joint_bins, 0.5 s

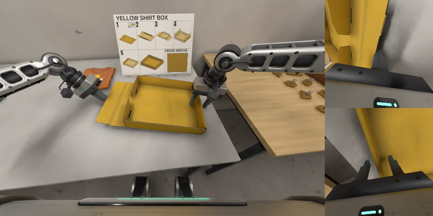R joints 100 45 -110 109 -84 68 -114, 424 -156 40, 2 14 -99, 9 99 14, 52. L joints 68 63 -76 91 -67 73 -162, 448 248 34, -4 -57 -82, 3 82 -57, 0. Torso joints 334. Base. Head 0 52. Camera 116 0 400, 62 0 -78, 0 -100 0

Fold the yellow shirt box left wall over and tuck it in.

141 139 141 127 163 130 159 128 128 128 128 128 128 128 128 0 128 128 128 128 128 128
